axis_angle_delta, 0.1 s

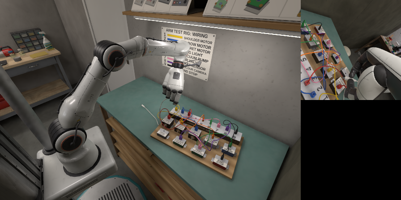R 614 5 189, -8 12 -99, -70 -71 -3, 0, tips 24 54 155, 27 78 157, 9 64 89, -15 61 79, -32 60 72. Base. Camera 162 -526 731, 39 70 -60, 85 -53 -7

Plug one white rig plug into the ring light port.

position: -3.8 -1.3 -2.3; rotation: 0.45 0.35 -0.82 15.8; thumb: 0.3 2.2 -1.2; index: 0.4 -2.1 -1.3; middle: 0.0 0.0 0.0; ring: 0.0 0.0 -0.1; little: 0.1 -0.1 0.0
base: 0.0 0.0 0.0
